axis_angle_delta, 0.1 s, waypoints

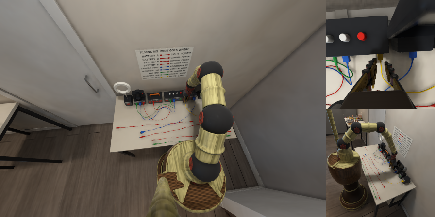R 651 -124 68, 3 0 -100, -2 -100 0, 25. Base. Head -6 61. Camera 48 182 1051, 48 -5 -88, -11 -99 0

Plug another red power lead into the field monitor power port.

position: -4.0 -0.2 1.7; rotation: 0.00 0.01 -1.00 15.2; gripper: 2.1
base: 0.0 0.0 0.0
head: -0.6 0.0
